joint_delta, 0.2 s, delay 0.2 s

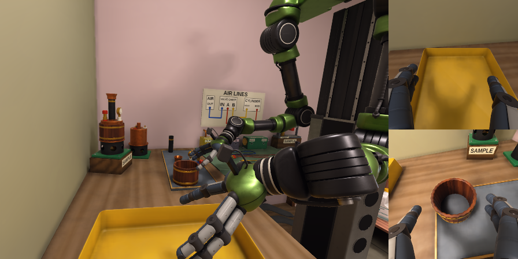R joints 0 -33 119 54 -46 50, 430 -168 96, 79 -7 -61, -9 -100 0, 121, tips 0 -70 145, 12 69 146, -12 68 147. L joints 24 -5 106 61 -85 38, 564 268 149, 81 -12 -57, -16 -99 -3, 126, tips 0 75 145, 12 -74 147, -12 -74 147. Torso joints 738. Base. Camera 640 551 361, -25 -95 -18, -97 25 6

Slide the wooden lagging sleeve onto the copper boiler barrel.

R509558426518501474488t500506500i500495500m500495500 B500500500
